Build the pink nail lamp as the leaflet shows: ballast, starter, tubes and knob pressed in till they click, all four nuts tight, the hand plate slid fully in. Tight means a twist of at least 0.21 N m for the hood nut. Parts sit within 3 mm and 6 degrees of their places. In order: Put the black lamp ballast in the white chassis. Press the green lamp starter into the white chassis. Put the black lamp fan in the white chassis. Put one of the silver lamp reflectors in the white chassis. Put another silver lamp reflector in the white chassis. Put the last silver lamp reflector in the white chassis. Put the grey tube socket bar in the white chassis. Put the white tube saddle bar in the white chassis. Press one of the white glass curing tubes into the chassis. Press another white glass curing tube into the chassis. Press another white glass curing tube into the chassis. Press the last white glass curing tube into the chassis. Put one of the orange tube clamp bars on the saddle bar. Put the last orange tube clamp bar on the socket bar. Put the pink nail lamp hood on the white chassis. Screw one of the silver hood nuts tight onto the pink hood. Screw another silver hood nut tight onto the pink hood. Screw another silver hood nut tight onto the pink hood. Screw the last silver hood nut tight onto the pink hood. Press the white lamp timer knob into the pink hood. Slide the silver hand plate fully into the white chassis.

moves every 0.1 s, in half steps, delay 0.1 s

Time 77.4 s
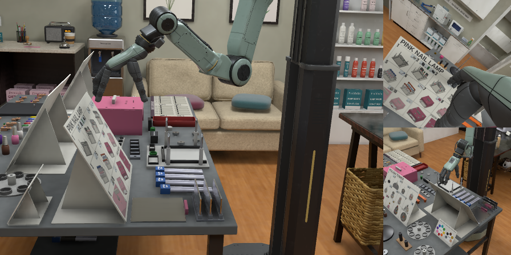C516 R447574590500600500400500491115t519487648i527625649m505626650r484626645e536559643

hold
B497500500
B488500500
B476500500
B464500500
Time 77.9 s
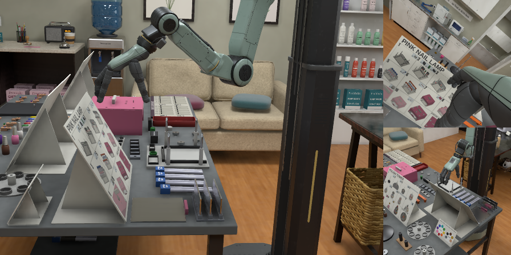C516 R450575590501600500400501491115t519487648i527625649m505626650r484626645e538559644

B456500500
B450500500
B446500501
B446500501
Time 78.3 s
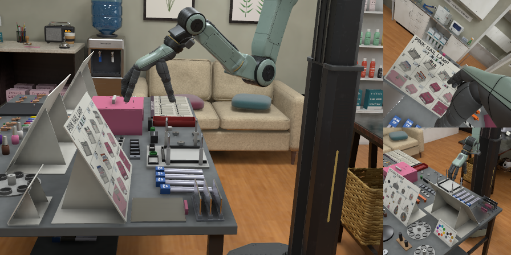C516 R471574592500600500400500491115t519487648i527625649m505626650r484626645e557559645

B448500500
B453500500
B461500500
B470500500
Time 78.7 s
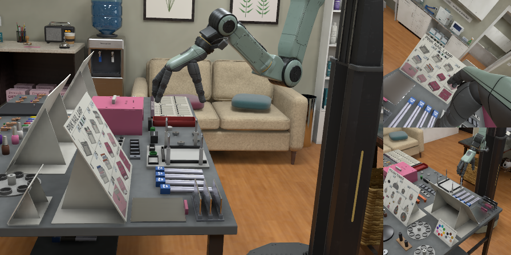C516 R494574594500600500400500490115t519487648i527625649m505626650r484626645e580559647

B481500500
hold
hold
hold
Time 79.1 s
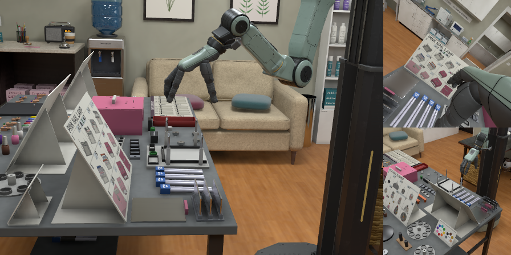C516 R500574595500600500400500490115t519487648i527625649m505626650r484626645e589559648

hold
hold
hold
hold
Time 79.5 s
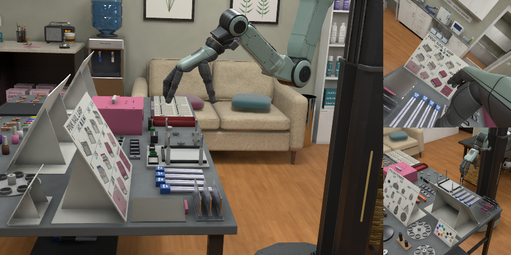C516 R500574595500600500400500490115t519487648i527625649m505626650r484626645e589559648

hold
R498502500
R500512500e500512500
R502526500e500528500
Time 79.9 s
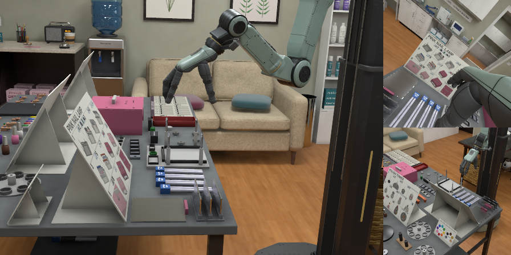C516 R499575595500600500400500490115t519487648i527625649m505626650r484626645e589559648

R502536500e500538500
R500532500e500536500
R498520500e498522500
hold
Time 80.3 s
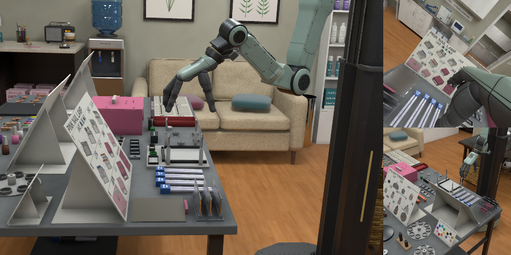C516 R500582595500600500400500490115t519487648i527625649m505626650r484626645e589566648

hold
hold
hold
hold
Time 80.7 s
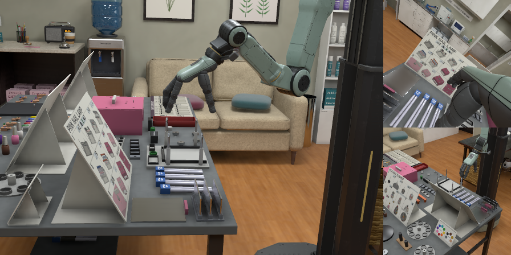C516 R500582595500600500400500490115t519487648i527625649m505626650r484626645e588567648

E495494
E481478
E469464
E469463
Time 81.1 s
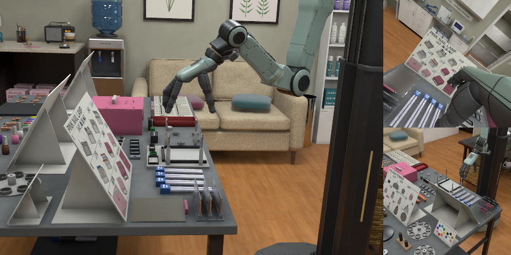C516 R500582595500600500400500490115t519487648i527625649m505626650r484626645e589567648

hold
hold
hold
hold
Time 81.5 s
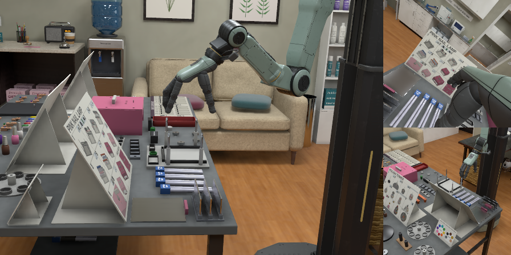C516 R500582595500600500400500490115t519487648i527625649m505626650r484626645e589567648

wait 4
Ri501500500r500492501
Ri502500500m501500500r500462497
Ri503500500m502500500r502429468
Rm503500500r502437444
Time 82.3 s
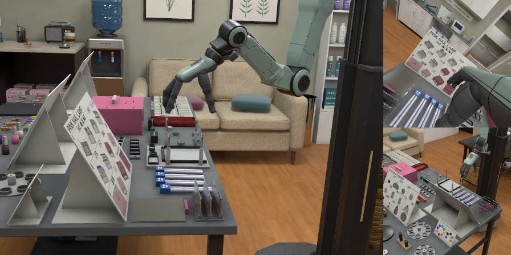C516 R500582595500600500400500490115t519487648i529625649m506626650r483598645e589567648

Rr504468442
Rr501493466
hold
hold
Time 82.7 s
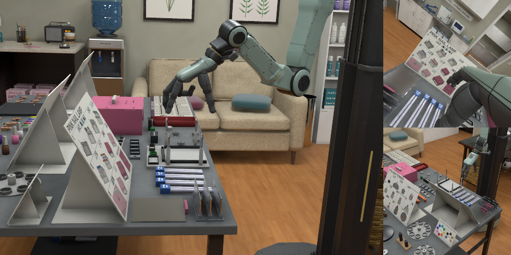C516 R500582595500600500400500490115t519487647i530625649m508626650r486549581e589567648

R497504514t500503501i500494501m500497500
R491510529t500506501i500491501m500493500
R483520553t500509501i500489500m500491500
R475528574t500510500i500490500m500490500
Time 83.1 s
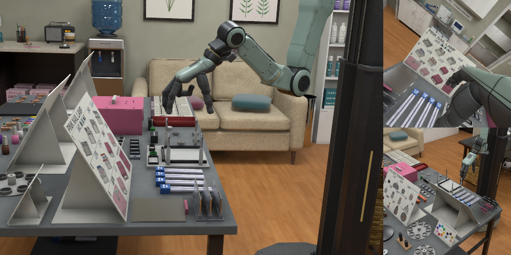C516 R498584599500600500400500490108t520492649i530617650m508621650r486548580e589567650

R472532586t500510500i500490500m500490500
R469534591t500510500i500490500m500489500
R469534591t500511500i500490500m500489500
R469534591t500511500i500490500m500489500
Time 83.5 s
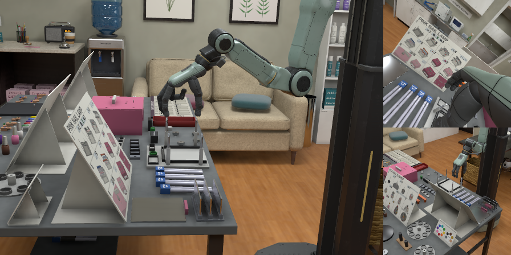C516 R491592621501600500400501490078t520506649i530602650m508605650r486548580e593569658

R469534591t500511500i500489500m500489500
R469534591t500510500i500489500m500489500
R469534591t500510500i500495500m500489500
R469534591t500508500i500496500m500495500
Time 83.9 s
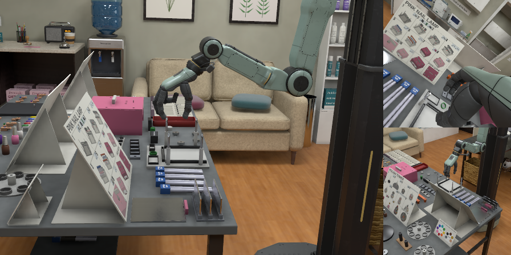C516 R485599639501600499400501490054t520518649i530590650m508593650r486548580e594569661

R469534591502502502500t500502500m500497500
R469534591t500498500i500499500
R469534591t500503499i500497499m500496499r500500499
R469532591500502500500t500501500i501500500m500499500r501500500
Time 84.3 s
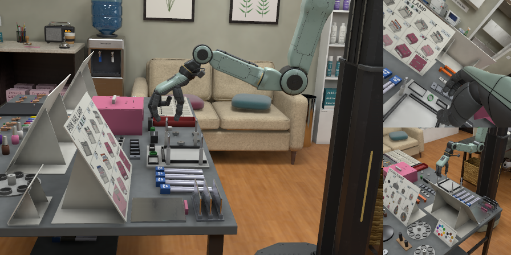C516 R477607660500600500400500491047t520521649i530588650m508588650r486548580e591569665

R469534591t500502500i500499500m500499500
R469534591i500501500m500501500
R469534591t500501500m500501500
R469532589r499500500
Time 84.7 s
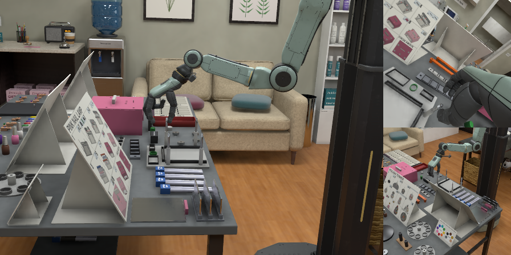C516 R471615681501600499400501491044t520524649i530587650m508587650r487548580e584567670

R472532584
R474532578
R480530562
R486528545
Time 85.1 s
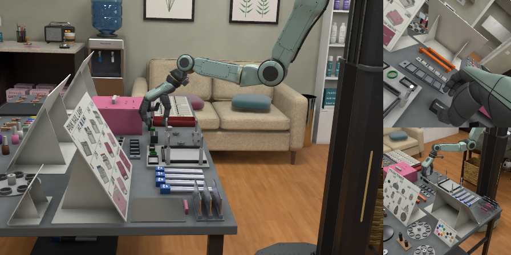C516 R464622699501600499400501491044t520524649i531587650m508588650r486548580e575564677

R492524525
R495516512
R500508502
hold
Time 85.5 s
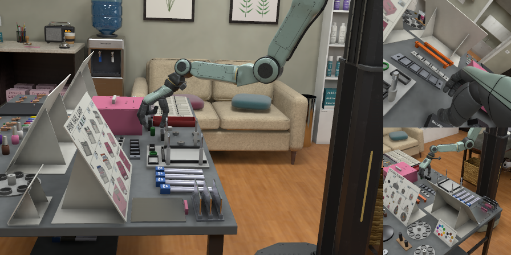C516 R463627704500600499400500492044t520524649i531587650m508588650r486548580e572562680

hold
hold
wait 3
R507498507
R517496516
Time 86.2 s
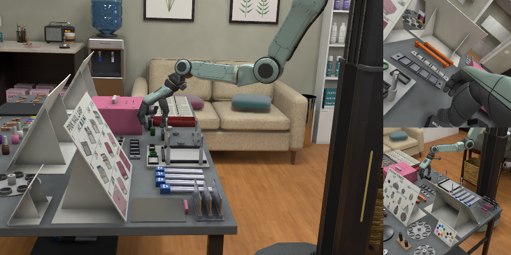C516 R463627704500600500400500492044t520524649i531587650m508588650r486548580e572562680

R530492527
R539490536500498500500
R539496534
R531504529500498500500
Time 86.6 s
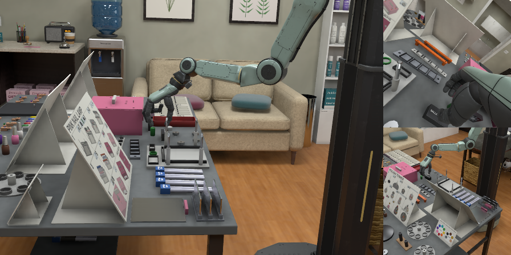C516 R469625710500600500400500491044t520524649i531587650m508588650r486548580e576564681

R518508518
R507508507
R504506502
hold
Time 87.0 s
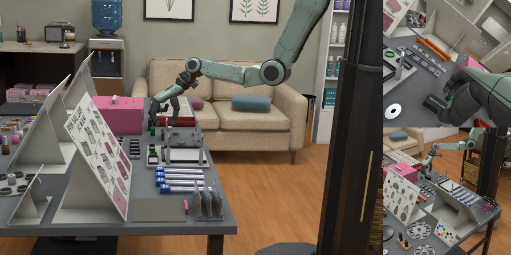C516 R473627714500600500401500490044t520524649i531587650m508588650r486548580e579564682

R500500500
hold
hold
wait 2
R500510496
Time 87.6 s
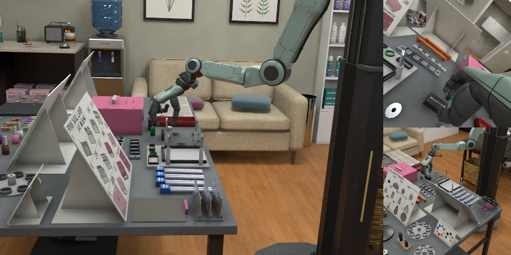C516 R474627714500600500400500490044t520524649i531587650m508588650r486548580e579564682

R501522492
R501532490
R501536492
R500530496
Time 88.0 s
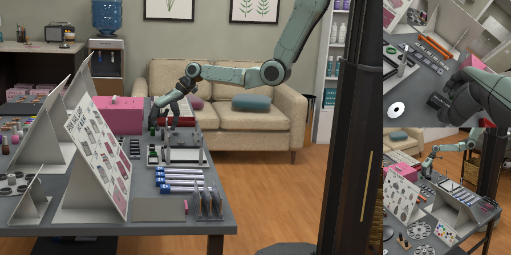C516 R474632712500600500401500490044t520524649i531587650m508588650r486548580e579565681

R500518498
R500508500
hold
hold
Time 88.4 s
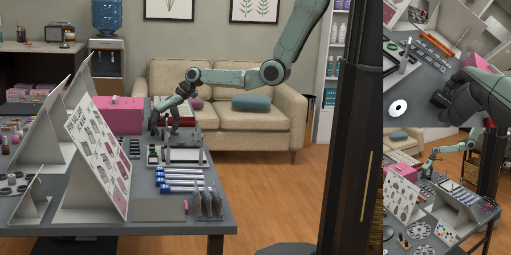C516 R474636712500600500400500490044t520524649i531587650m508588650r486548580e579564681

Rt500502500i500499500m500499500
Rt500505500i500496500m500495500
hold
Rt500504500i500496500m500495500
Rt500504500i500496500m500495500
Ri500496500
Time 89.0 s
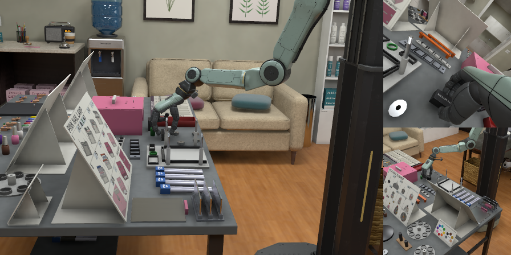C516 R474636712500600500400500490034t520530649i530583650m508582650r486548580e579564681

Rt500504500i500496500m500495500
Rt500504500i500496500m500495500
Rt500499500i500496500m500501500
Rt500505499i500499500m500498499
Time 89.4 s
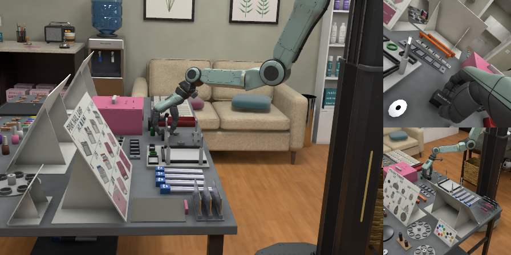C516 R474636712500600500400500490027t520532649i531579650m508578650r486548580e579564681

Rt501517495i499494498m500492497r500501497
Rt502528491i498489496m499487495r500500496
Rt503530490i498487496m499486494
R500496500i498486496m499485494r500500497
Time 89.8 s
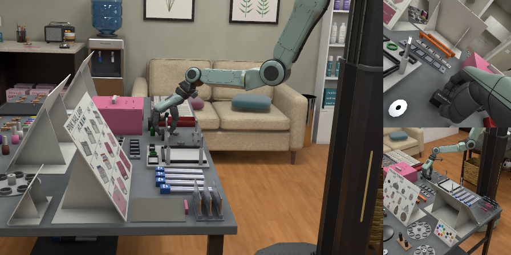C516 R474636712500600500400500490024t520534648i530578649m508578650r486548577e579564681

R500484498i499486496r500500497
R497470494r500500497
R482462476r500501497
R466460455r500501497
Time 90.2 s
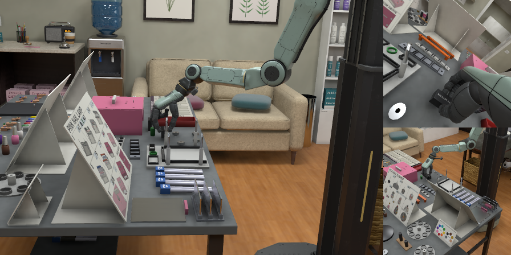C516 R473632711500600500400500490024t520534648i531578650m508577649r486548573e579565681

R450472433
R444488418r500501497
R446494410
R455496405
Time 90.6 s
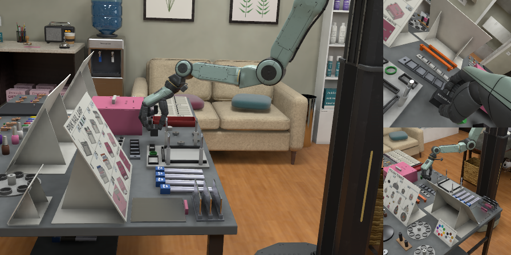C516 R462627695500600500400500490024t520534648i531578650m508577649r486550569e574563677

R468496398r500502498
R480496396
R494496395
R506496394500500500500
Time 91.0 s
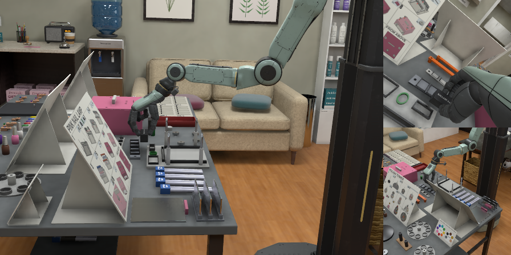C516 R455626672500600500400500490024t520534648i531578650m508577649r486552567e570562671

R520498397
R530498400
R539500407
R542500416
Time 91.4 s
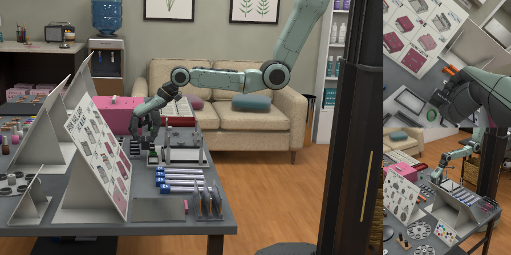C516 R460626649500600501400500490024t520534648i531578650m508577649r486552567e575564663

R539504431
R529510449
R515514469
R508514485
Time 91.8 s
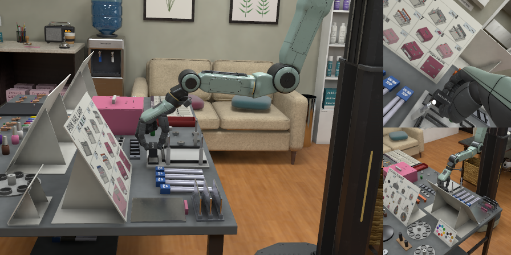C516 R468627635500600500400500490024t520534648i531578650m508577649r486552567e582567660

hold
hold
hold
hold
R500500500
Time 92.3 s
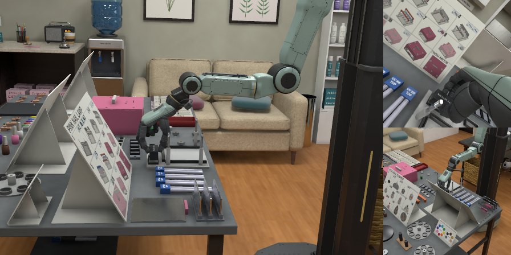C516 R469629634500600500400500490024t520534648i531578650m508577649r486552567e582567659

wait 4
R500502500502502504500
R502504500501502506500
R502506500502500504500
R500508500
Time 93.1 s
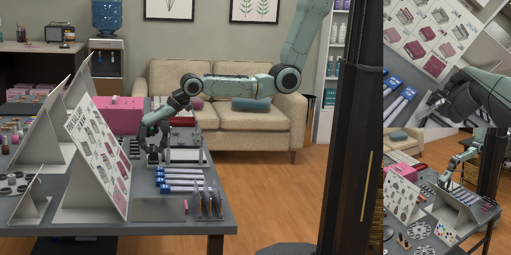C516 R469630634498600501400498491024t520534648i531578650m508577649r486552567e584567659

R500512500
R500516500
R500516500
R500512500
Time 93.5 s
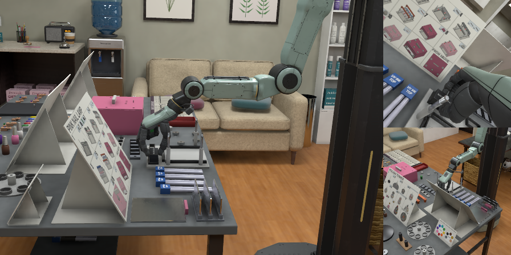C516 R469632634497600501400497491024t520534648i531578650m508578650r486552567e583567659

R502510500
R502508498
R502502498
R502496500
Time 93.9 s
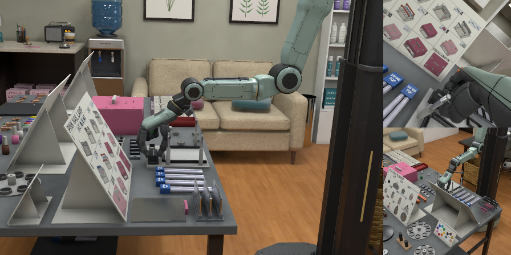C516 R468633635497600501400497491024t520535648i531577650m508578650r486552567e583567659

R502492500
R502490498
R502490498500500502500
R500490500
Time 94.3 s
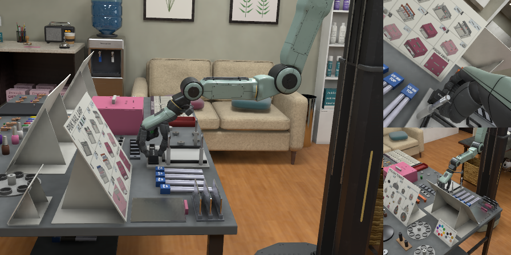C516 R469633634498600501400498491024t520535648i531578650m508578650r486552567e583567659

hold
hold
R500496500t502522494i498489497m499488496
R500500500t501507498i499496499m500496499
Rt500499500i500501500m500501500
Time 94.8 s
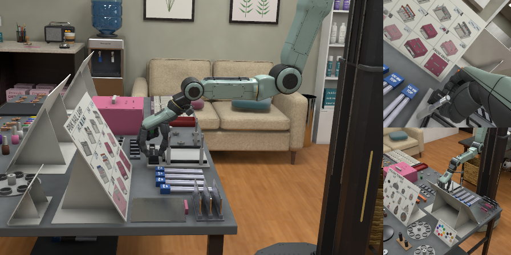C516 R469633634497600501400497491024t520535648i531578650m508578650r486552567e584567659

hold
Ri500501500
Rt500500499i500501500m500501500
Rt500498500i500503500m500503500
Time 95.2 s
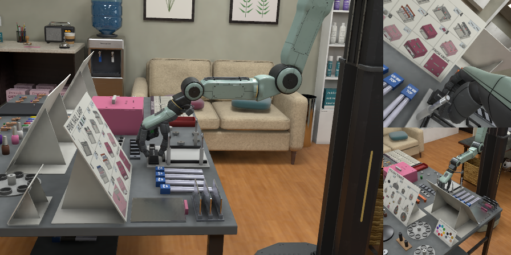C516 R468633634497600501400497491028t520532649i531579650m508579650r486552567e584567659

Rt500496500i500504500m500505500r500498503
Rt500496500m500504499r500497507
Rt500499500i500501500m500501499r500497508
Rt500498500i500502500m500502500r500498507
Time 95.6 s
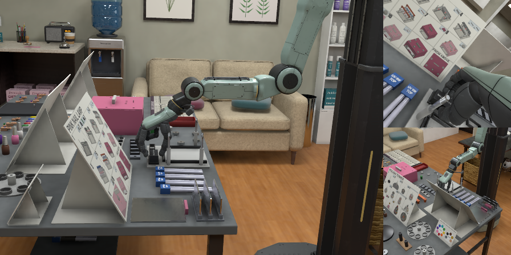C516 R469633634497600501400497491036t519528648i531583650m508584650r486549572e584567659

R500498500i500502500r500500505
R500486500r500500504
R500470502500502500500
R497454514500506500500
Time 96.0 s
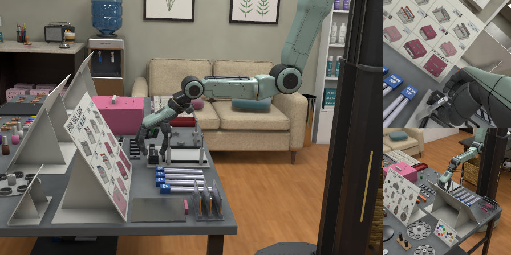C516 R469629635497600501400497492039t519527648i531585650m508586650r486548579e584567659

R491446527500512500500t500501500i500498500m500498500
R483460547500522500500t500502500i500499500
R476478564500530498500t501510498i500495499m500495498r500500498
R473490574500534498500t500502500i500498500m500498500r501500500
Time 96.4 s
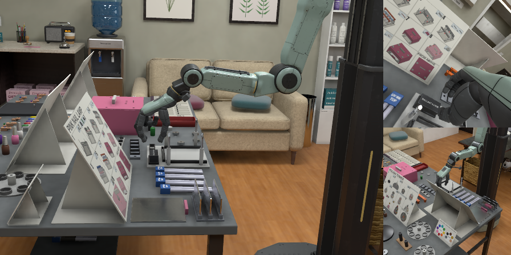C516 R466621643497600501400497504036t519528648i531584650m508584650r486548579e583567660

R477494576500536500500t500504499i500497499m500497499
R481494576500536500500t501510498i499494499m500494499r500501497
R482490579500536500500t500499500i500500501m499500500r500500501
R484492581500538500500t499495502i500503501m500503501
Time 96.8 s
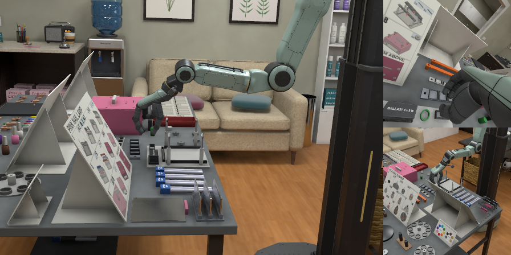C516 R461619660498600501405498531021t520538647i530578649m508578649r487549577e579566662

R486494579500538500500
R491494577500536498500
R495494578502536498500t500499500
R494492580502536500500
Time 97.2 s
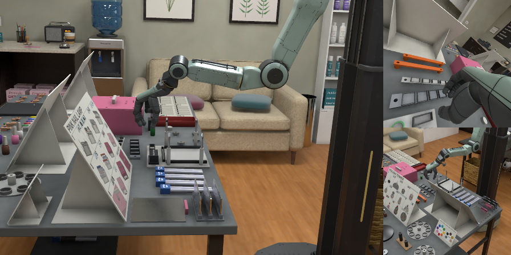C516 R458618678499600500418499557033t519530649i530582650m508582650r487548580e573564664

R500494580500536500500
R502492581500536500500
R504494579500536498500
R506492579500538498500
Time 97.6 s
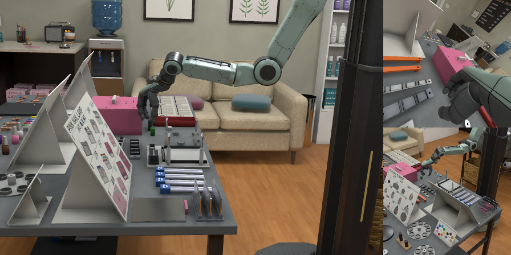C516 R458616696499600500437499578033t519530649i530582650m508582650r487548580e568562668

R510492579502538500500
R511494575502534500500
R513498570500530498500
R513512557500526498500
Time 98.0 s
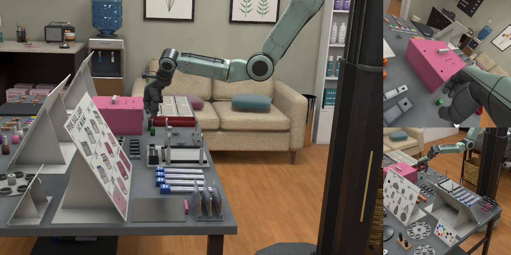C516 R461615713499600500461500592033t519530649i530582650m508582650r487548580e563559672

R510532543500520500500
R504546524502512500500
R501550510
R502540502
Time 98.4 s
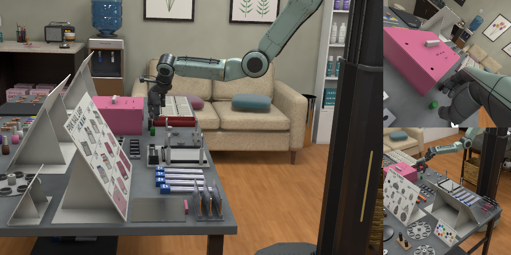C516 R462623721500600500473500596033t519530649i530582650m508582650r487548580e559556676

R500524500
hold
hold
hold
